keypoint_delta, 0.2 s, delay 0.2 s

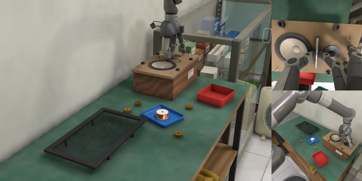R 158 539 1598, -1 100 0, 49 1 87, 0, tips 0 -13 174, 30 105 172, 0 8 177, -30 106 171. Base. Camera 683, 0 41 91, 100 1 0

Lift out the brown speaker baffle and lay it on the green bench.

R502488504497499494497500494t500532482i500496502m500455466r500494503 B500500500
